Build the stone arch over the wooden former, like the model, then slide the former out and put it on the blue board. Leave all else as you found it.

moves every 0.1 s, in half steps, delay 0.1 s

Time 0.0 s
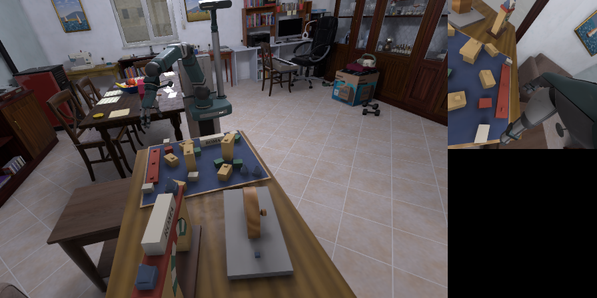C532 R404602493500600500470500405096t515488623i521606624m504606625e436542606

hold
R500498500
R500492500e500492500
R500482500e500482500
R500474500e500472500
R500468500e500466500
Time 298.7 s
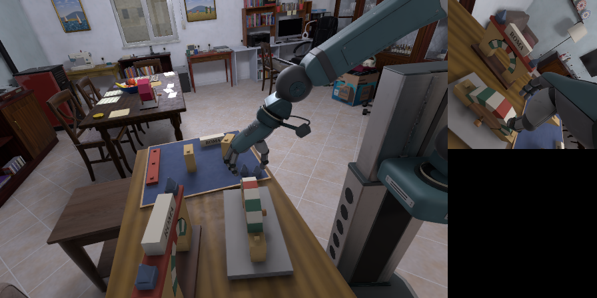C532 R507588368506599514401508487056t515511624i521583626m504583625e612496362

R499486521515472480500
R499490521515472480500
R498492520513472481500
R499490521512470480500
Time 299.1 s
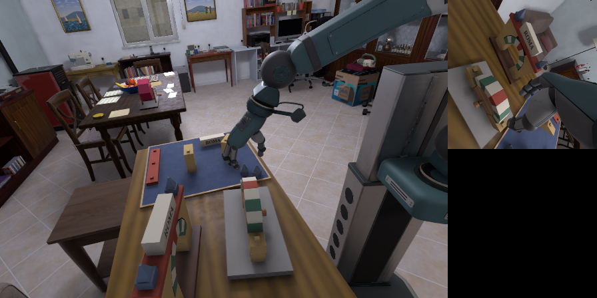C532 R507584372516595528408524469056t515511624i521583626m504583625e607497363

R499490521512470480500
R499492521509470480500
R499492521508470481500
R496492521508470481500
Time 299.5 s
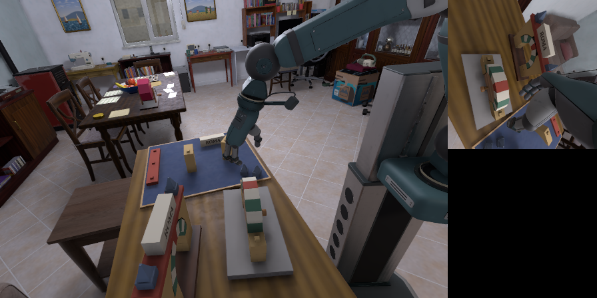C532 R507582377521589540422540452056t515511624i521583626m504583625e601500364

R496492521506470482500
R499492521505470481500
R499492521502468480500
R496490521502468480500
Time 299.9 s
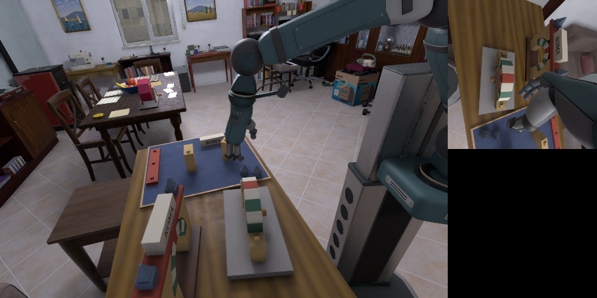C532 R507580382523584549442553438056t515511624i521583626m504583625e595503366

R495490519500468482500
R497492518499468483500
R497492518498468481500
R495490519498468481500
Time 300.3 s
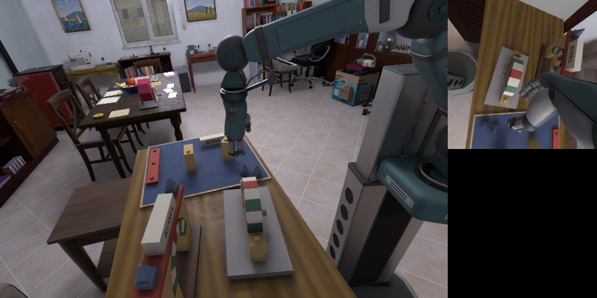C532 R506578386522580555466560427056t515511624i521583626m504583625e588507367

R495490519496468483500
R494490518493470482500
R495490517493470482500
R494492515492468484500
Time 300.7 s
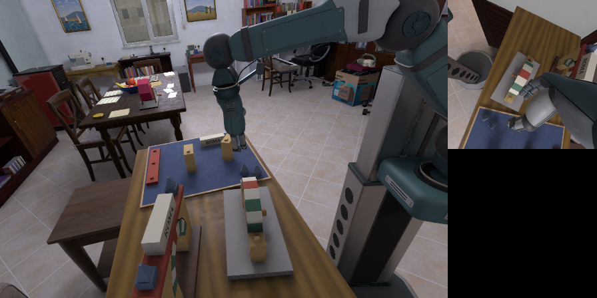C532 R505575391519579558493560420056t515511624i521583626m504583625e581513370

R494492515492470484500
R493490513490472485500
R493492511491476486500
R495494509491480486500
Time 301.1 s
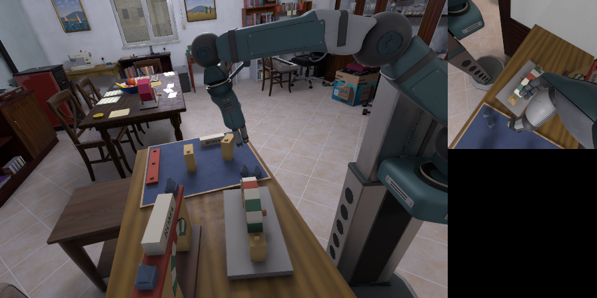C532 R503573394515581556519554418056t515511624i521583626m504583625e574520372

R496494508491482489500
R495494507494484492500
R495494504495488494500
R497496503496490495500
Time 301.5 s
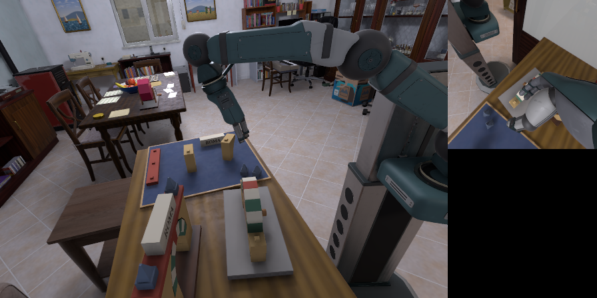C532 R502572396514583553535546419056t515511624i521583626m504583625e569526374

R498500501497494497500
hold
hold
hold
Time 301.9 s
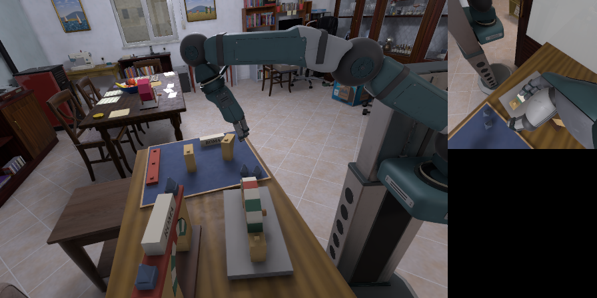C532 R502572397514584552540544419056t515511624i521583626m504583625e567529374

hold
B500500502
B500500511
B500500527
R500500497 B500500544
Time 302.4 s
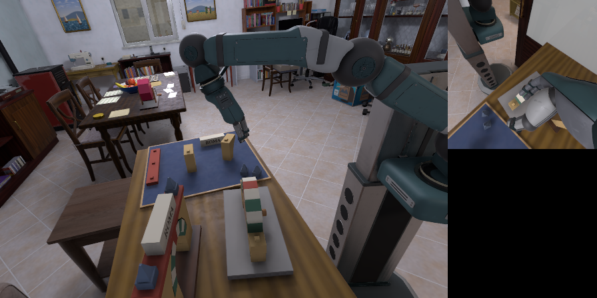C532 R501572392512584553543544421056t515511624i521583626m504583625e567529372

B500500556
R499498496 B501500560
B501500557
B500500546
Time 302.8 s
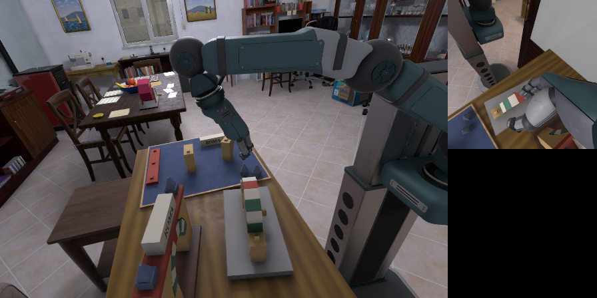C532 R500572371504584554554544428056t515511624i521583626m504583625e568529363

R501500502 B500500530
B500500512
R500500504
hold
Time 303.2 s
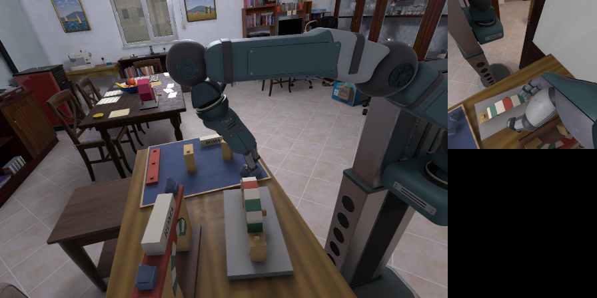C532 R501572360500584554559544432056t515511624i521583626m504583625e570529356

hold
hold
hold
B497500500
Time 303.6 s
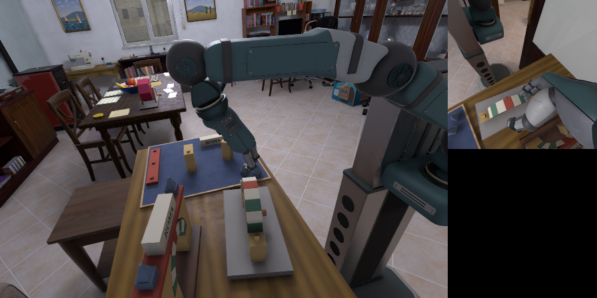C532 R501572361500584554559544432056t515511624i521583626m504583625e569529356

B490500500
B480500500
B470500501
B461500501
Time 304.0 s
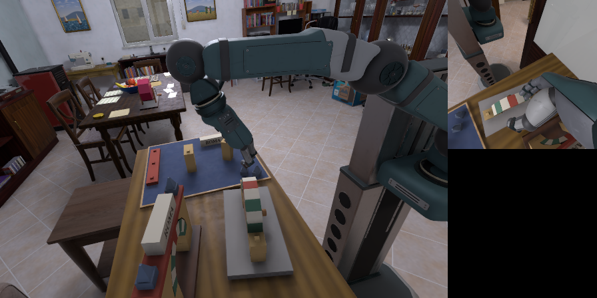C532 R499572369500584554559544432056t515511624i521583626m504583625e568529364

B453500501
B446500500
B441500500
B437500500
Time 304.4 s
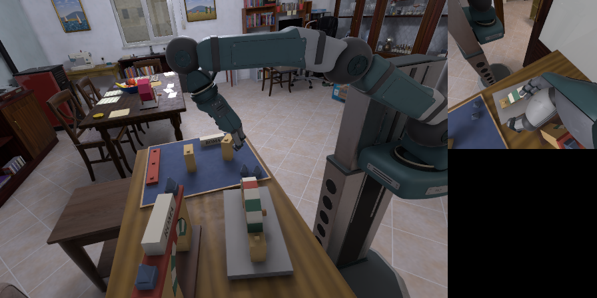C532 R494572391500584554559544432056t515511624i521583626m504583625e562529386

B434500500
B431500499
B432500499
B433500499
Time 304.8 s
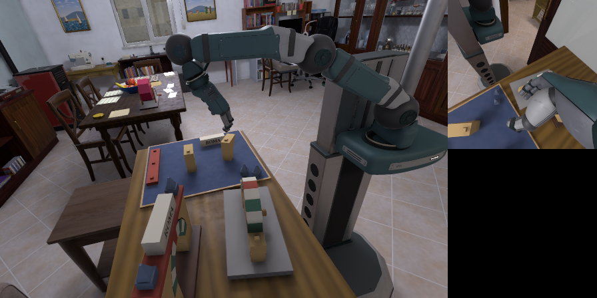C532 R487572420500584554559544432056t515511624i521583626m504583625e556529415

B437500500
B441500500
B447500500
B454500499
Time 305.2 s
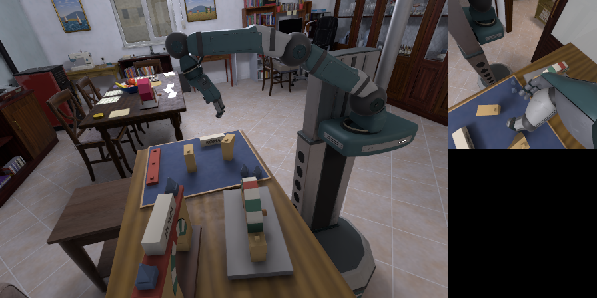C532 R482572443500584554559543432056t515511624i521583626m504583625e551529435

B462500499
B472500500
B481500500
B491500500
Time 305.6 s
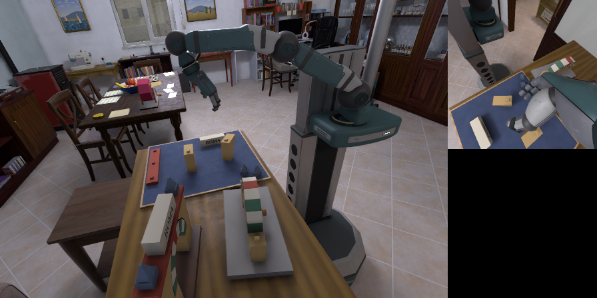C532 R478572459500584554559543432056t515511624i521583626m504583625e547529453

hold
hold
R505510502498494496500 B500500500
R510522507495488494500
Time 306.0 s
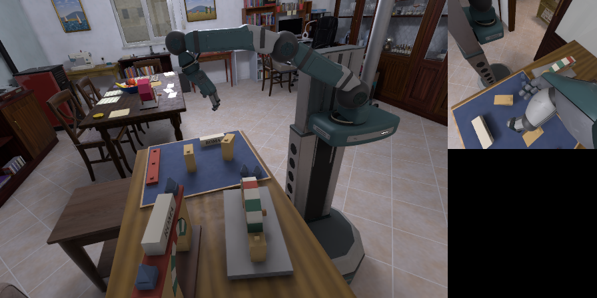C532 R478572459500584554559543432056t515511624i521583626m504583625e546529454

R515532509493484490500
R518538510492480486500
R520544511490478483500
R520550511487476482500
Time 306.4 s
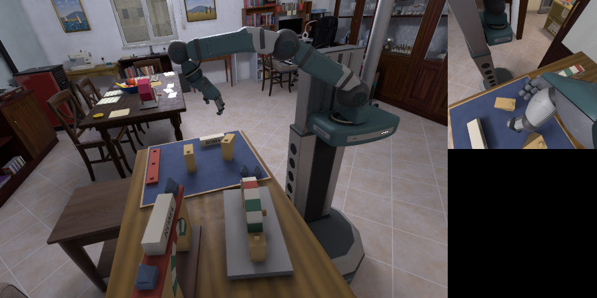C532 R481579460500587549572534439056t515511624i521583626m504583625e547528455

R522552510485474482500
R524552509484474483500
R521548508484476483500
R519544507486480484500
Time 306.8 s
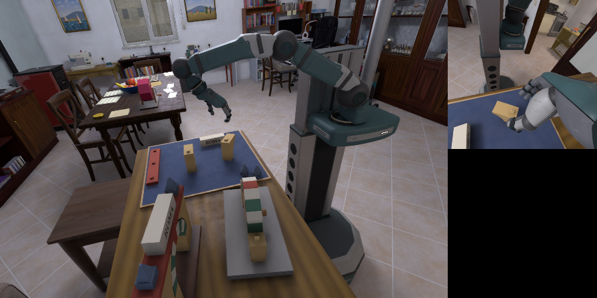C532 R486591462504592539586517451056t515511624i521583626m504583625e547528456

R518544505487482486500
R516544506488484488500
R511544506489488490500
R508544503492492493500
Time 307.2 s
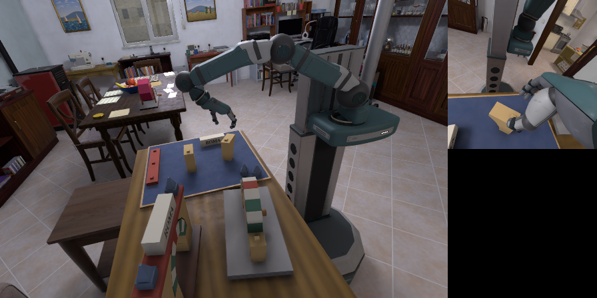C532 R490602463509595530593502463056t515511624i521583626m504583625e544532457

R504540500496496495500
R502532499
R502518499
hold
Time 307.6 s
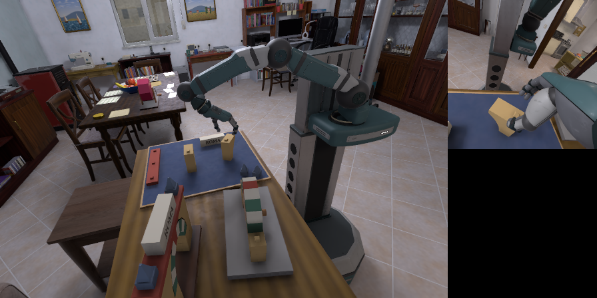C532 R491609463511595528593500464056t515511624i521583626m504583625e543534457

hold
hold
R499516503498498501500
R499532503
R499542503
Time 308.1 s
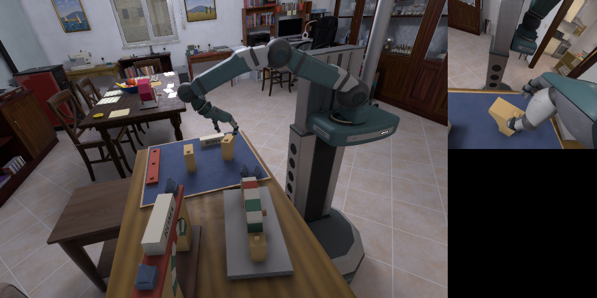C532 R491610463511595528594500465056t515511624i521583626m504583625e543535457

R498544501
R500542500
R500534500
R500528500
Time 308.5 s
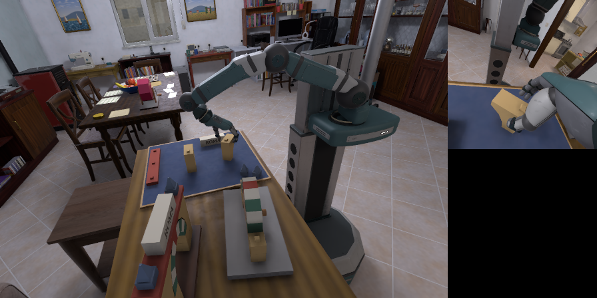C532 R491619464511596527594500465056t515511624i521583626m504583625e541539457

R501522502
R501512502
hold
hold
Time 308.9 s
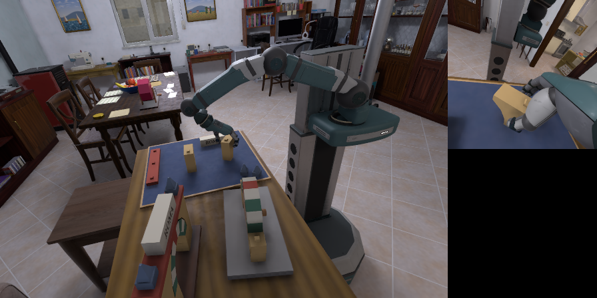C532 R491624464510596527594500465056t515511624i521583626m504583625e539541457

Rt500505500i500496500m500495500
hold
Rt500505500m500495500
Rt500504500i500494500m500495500
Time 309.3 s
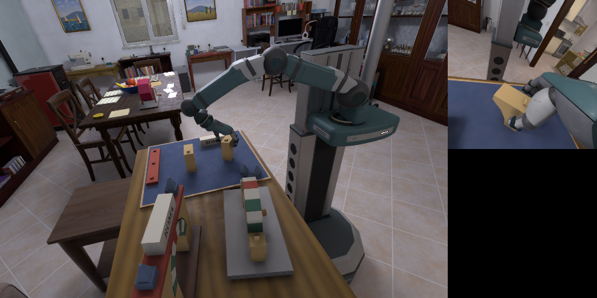C532 R491624464510596527594500465049t515515624i521580626m504579625e540541457

Rt500504500m500495500
Rt500504500i500494500m500495500
Rt500504500i500493499m500495500
Rt500504500i500493500m500499500
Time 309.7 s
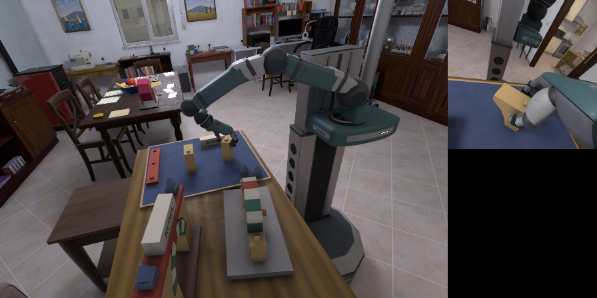C532 R491624464510596527594500465039t515519624i521574626m504574626e540541457

Rt500499500i500498500m500499500
Rt501510498i500493498m500497498
Rt502519495i500487496m500493497
Rt502527493i499483495m500491497
R500498500
R500484500t502526493i499482495m501491498
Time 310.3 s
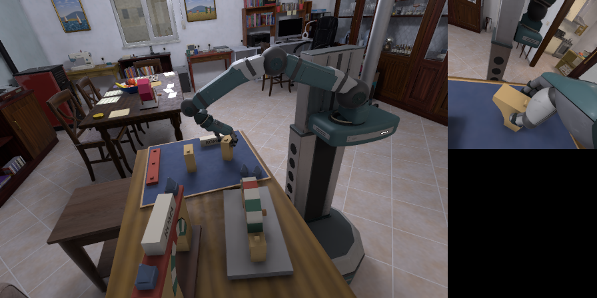C532 R491624464510596527594500465035t515521624i521571625m504571625e540541457

R500468500501500502500
R503448497503504503500
R506436495507508506500
R509444491513514509500
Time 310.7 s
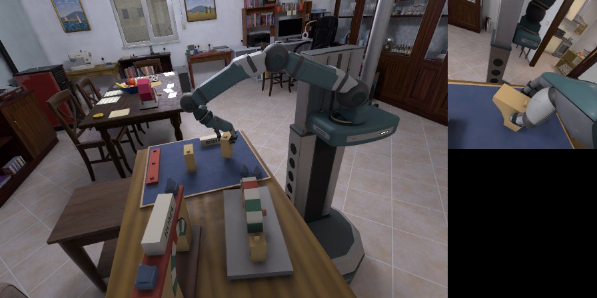C532 R491617463509595529593502463034t515521624i521570625m505571625e543535457

R514458487517520514500
R515472484520524515500
R517480484521526517500
R517488484519526518500
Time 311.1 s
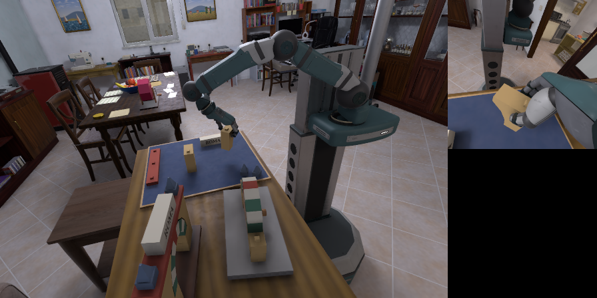C532 R494609461505591540585517451034t514521624i521570625m505571625e549525455

R518490485516528517500
R518492485516528517500
R515494484515528518500
R515494484515528518500
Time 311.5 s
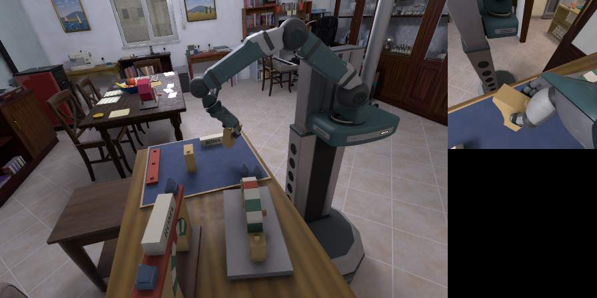C532 R497607458503586551570535438034t514521624i521570625m505571625e556518453

R517492484513530518500
R517492484513530518500t504526492m500491497
R517492484510530517500
R516492482510530517500
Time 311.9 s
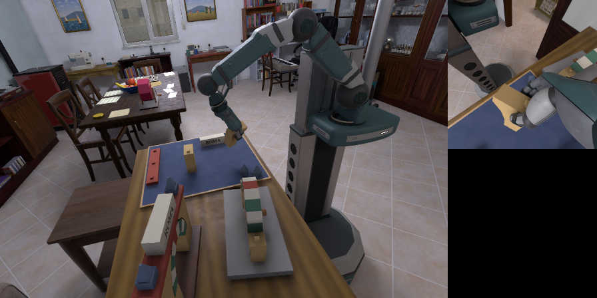C532 R500606454504581558552548429034t514522624i521570625m505571625e561513452

R516492482508532518500
R518492481506532517500
R518492481506530517500
R515492480504532518500
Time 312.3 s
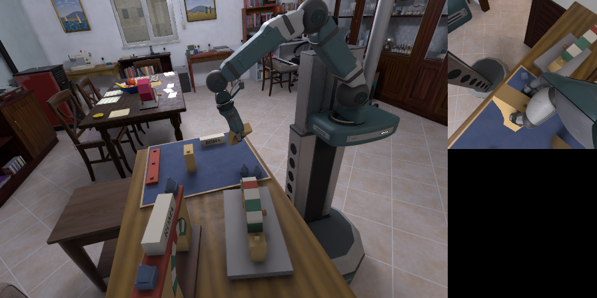C532 R505605450508578562524559423034t515522624i521571625m504571625e569507451

R515492480503532516500
R514492478501532517500
R514492478501532517500
R514490478499532516500
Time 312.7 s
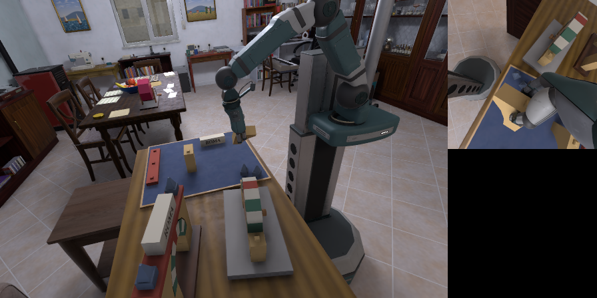C532 R508604445513578561497562421034t515522624i521571625m504571625e576503451

R514490478499532516500
R513490476497532517500
R515492476495534518500
R513492476494534516500
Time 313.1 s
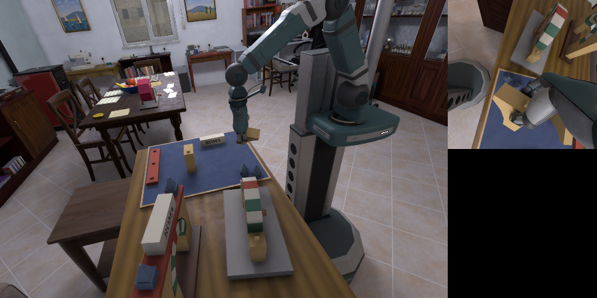C532 R511602441517581557473559424034t516522624i521571625m504571625e582500451

R513490476493532514500
R513490476491532515500
R512490477490532516500
R512490477491530513500
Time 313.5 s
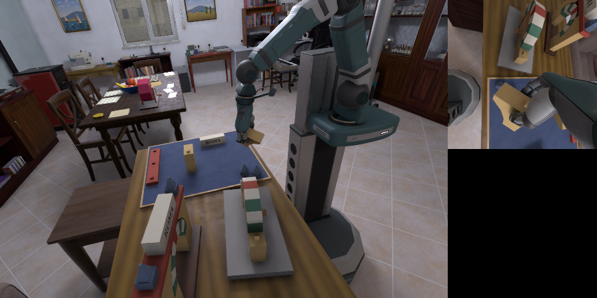C532 R514601435521586546445549432034t516522624i521571625m504571625e591496452

R510492478490528511500
R509492481490524511500
R509492485491522509500
R507492486491518509500
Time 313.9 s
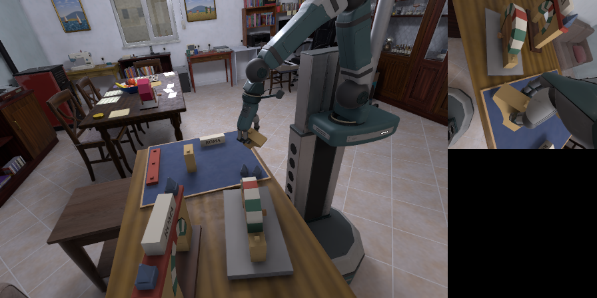C532 R516600430521591536430540440034t516522624i521571625m504571625e596495452

R505494487493516508500
R506496489494514505500
R506496493495510502500
hold
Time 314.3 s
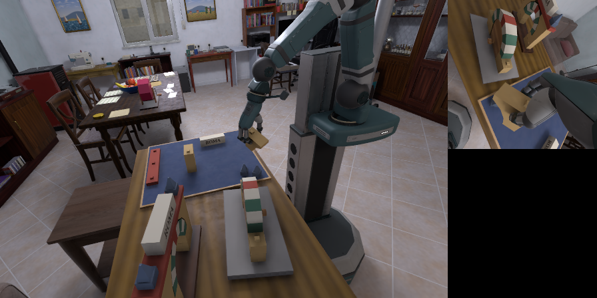C532 R517599427520594527420532448034t516522624i521571625m504571625e600494453

R500496500498502501500
R500498500
R500498500500500500500
B501500500
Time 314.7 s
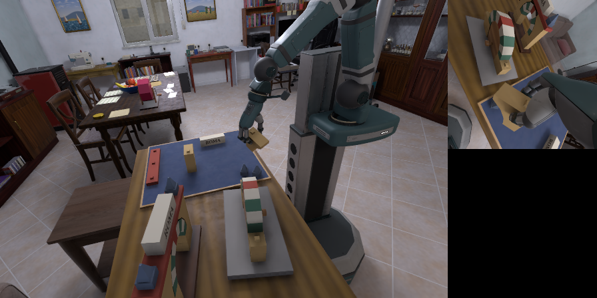C532 R518599426520595525419531449034t516522624i521571625m504571625e600494453

B509500502
B523500504
B533500506
Rt501525492 B532500505
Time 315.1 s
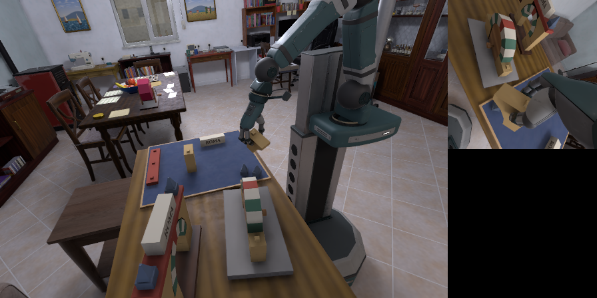C532 R519599420520595525420531449034t516522624i521571625m504571625e603494445

B519500504
hold
hold
hold
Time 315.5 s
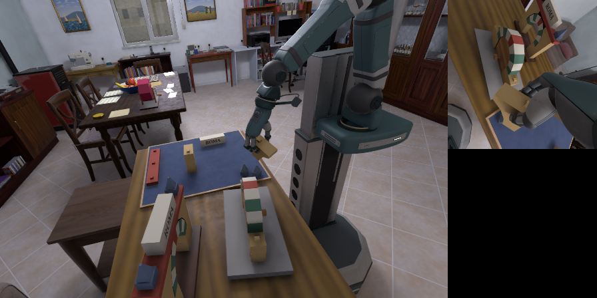C532 R522599412519595526420531448034t515522624i521571625m504571625e604494440

hold
hold
hold
R496492495496506502500
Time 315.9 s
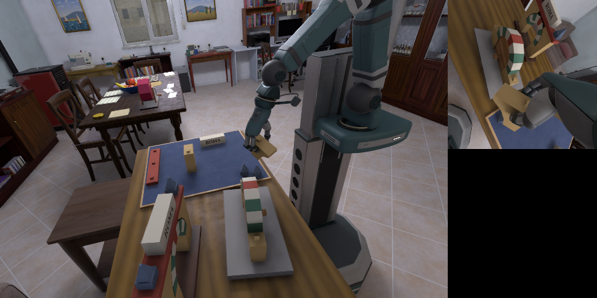C532 R521599412519595526420531448034t515522624i521571625m504571625e604494440

R490488487493512505500
R486484482490518507500
R483482481486522508500
R480480478484524509500
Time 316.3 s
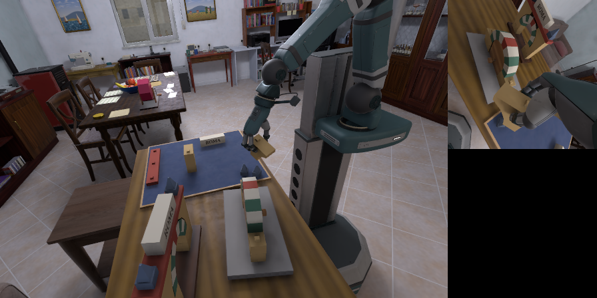C532 R519597409519596520415526453034t515522624i521571625m504571625e604494440

R476478475482526510500
R475478474481526511500
R475476474479526511500
R478476475478526510500
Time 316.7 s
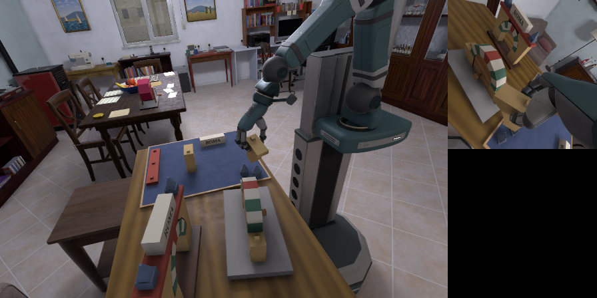C532 R514593404514599504406514468034t515522624i521571625m504571625e605494440

R478478475478526510500
R479484476478524510500
R482490479479522507500
R486506482481518506500
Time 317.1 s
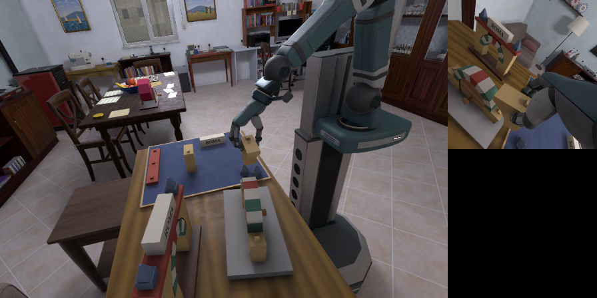C532 R509589397505598483401503487034t515522624i521571625m504571625e606494440

R488522483485514505500
R492536486490508502500
R497540488
R502536488498500501500
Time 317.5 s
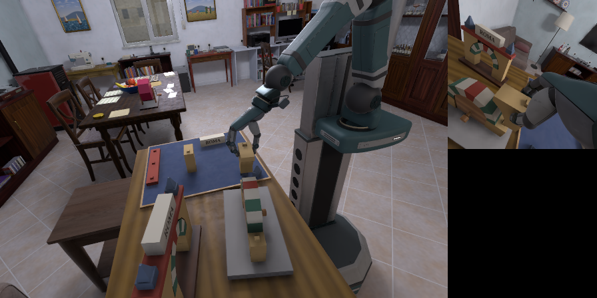C532 R506594393501597474400500496034t515522624i521571625m504571625e602494438

R502528488497500499500
R501516493
hold
hold
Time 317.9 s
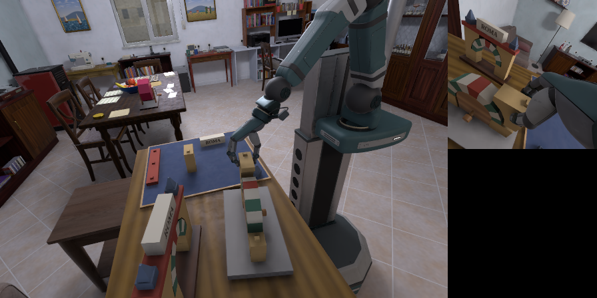C532 R506600391501596472400500496034t515522624i521571625m504571625e598496436

hold
R500502500498500501500
R501508497
R502512499498502501500t503526493
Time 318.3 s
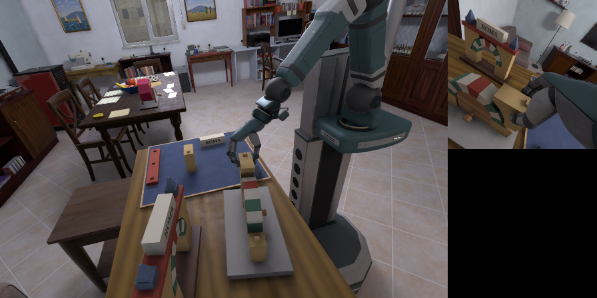C532 R506601391501596472400500496034t515522624i521571625m504571625e598496436

R502512499
R500510500
R500506500
hold
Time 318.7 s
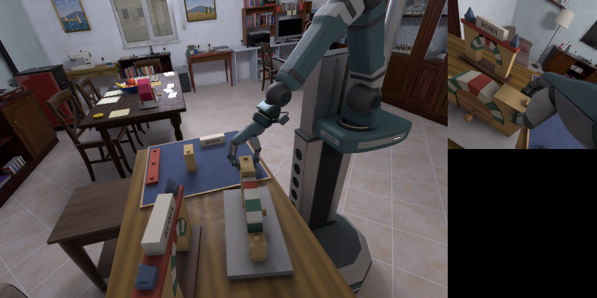C532 R506604391500596471400499497034t515522624i521570625m504571625e596496435

R503500501
hold
hold
R500502500t503520495i500487497m500493498
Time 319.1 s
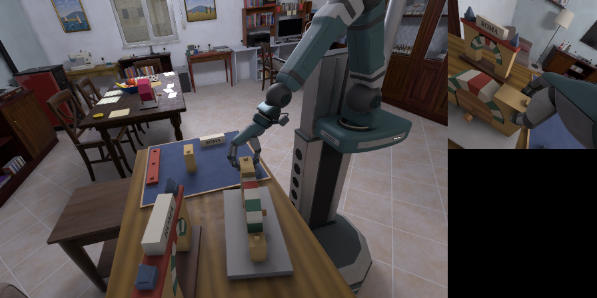C532 R506604391500596471400499497034t515522624i521571625m504571625e596496435

Rt501507499i500496499m500498499
R500500500500500500500t500499500i500501500m500501500
Rt499497500i500503500m500503500
Rt500495500i500505500m500505500
